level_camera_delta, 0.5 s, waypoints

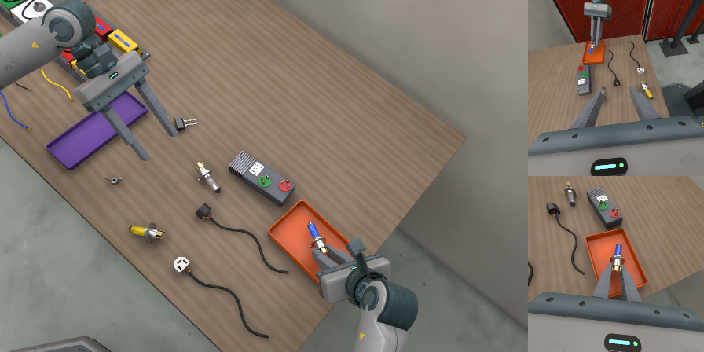R 220 937 324, -20 78 59, 95 0 32, 20. L -129 807 496, 55 70 -45, -64 0 -77, 65. Camera 973, 9 88 47, 99 -10 0

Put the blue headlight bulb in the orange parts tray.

R500511500500500499480 L500500500
